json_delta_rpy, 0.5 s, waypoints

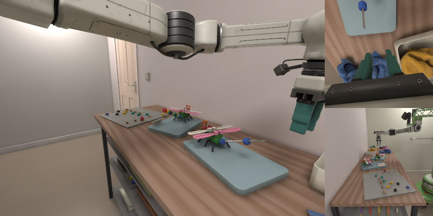R 950 -22 192, -2 8 -100, 98 20 0, 34. Base. Camera 525 -262 325, 26 94 -23, 96 -27 -1

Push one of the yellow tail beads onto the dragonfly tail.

{"arm": {"position": {"x": 0.0, "y": -0.3, "z": -0.1}, "rotation": {"roll": 0.1, "pitch": 0.0, "yaw": 0.0}}, "base": {"forward": 5.1, "left": 50.3, "turn_left": 6.3}}
